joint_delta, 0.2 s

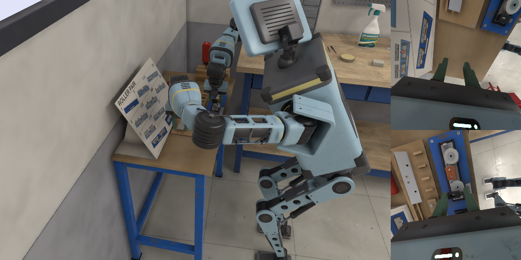R joints 140 32 -112 119 -84 89 -6, 426 -179 62, 0 -31 -95, -100 0 0, 36. L joints 132 33 -96 97 -81 89 -26, 528 143 111, 0 0 -100, -100 0 0, 37. Torso joints 338. Base. Camera 243 1217 951, 16 -78 -61, -98 -21 1

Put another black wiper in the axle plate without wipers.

R489477504496499494521492 L500500500500500499500500 B500500500
